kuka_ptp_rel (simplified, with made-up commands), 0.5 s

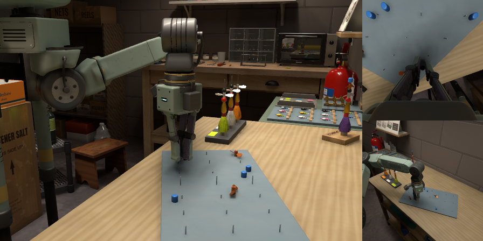R joints -36 107 76 124 69 92 134, 555 -187 52, 0 0 -100, -70 -71 0, 11. Torso joints 602. Base. Camera 597 -918 310, -5 97 -25, 100 5 0

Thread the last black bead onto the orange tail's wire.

PTP_REL {A1 -8.04, A2 4.14, A3 -10.36, A4 -7.73, A5 -8.28, A6 9.32, A7 1.91}
GRIP(0.0)
